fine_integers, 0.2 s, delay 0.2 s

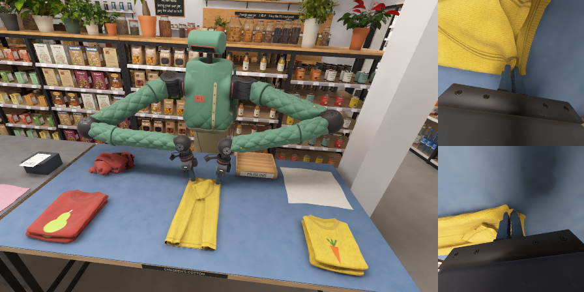R 547 -10 17, 5 26 -96, -100 0 -5, 4. L 550 123 17, 5 -15 -99, -100 0 -5, 5. Base. Camera 1408 173 711, -87 -6 -49, -9 99 5
54694,-965,1725,-20697,20490,2190,449,54994,12312,1674,21588,-21673,2220,520,0,0,0

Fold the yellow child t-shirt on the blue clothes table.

54934,-911,2649,-20694,20528,2330,0,55292,12360,2622,21529,-21587,2199,649,18,-2,-1
